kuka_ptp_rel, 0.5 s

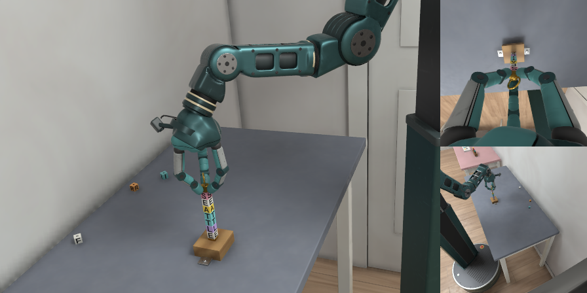R joints -99 25 74 9 -60 166, -17 500 155, 0 0 -100, 36 -93 0, 10, tips 0 -13 152, 12 7 152, -12 7 152. Torso joints 839. Camera -872 530 644, 90 -7 -43, -14 -98 -12

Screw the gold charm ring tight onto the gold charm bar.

PTP_REL {A1 4.17, A2 3.96, A3 -6.92, A4 21.21, A5 -9.44, A6 -37.19}
GRIP(24.3)
SET_thumb({thumb_x 0.0, thumb_y -12.5, thumb_z 2.2})
SET_index({index_x 10.9, index_y 6.9, index_z 2.7})
SET_middle({middle_x -10.9, middle_y 6.9, middle_z 2.6})
